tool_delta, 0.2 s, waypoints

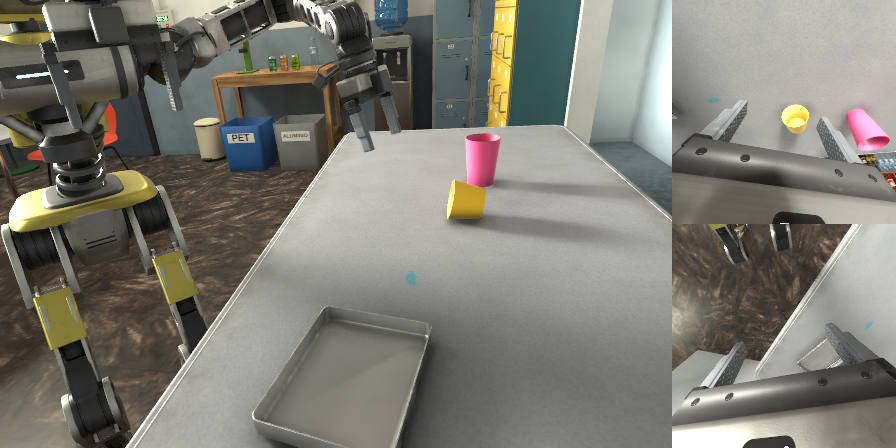R -271 78 556, 0 100 0, 83 0 56, 110. L 71 207 822, 26 96 -11, 56 -6 82, 98. Camera 1122, -4 42 90, 100 8 0

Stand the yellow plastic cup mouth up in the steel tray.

R500500500 L466521530496488485500
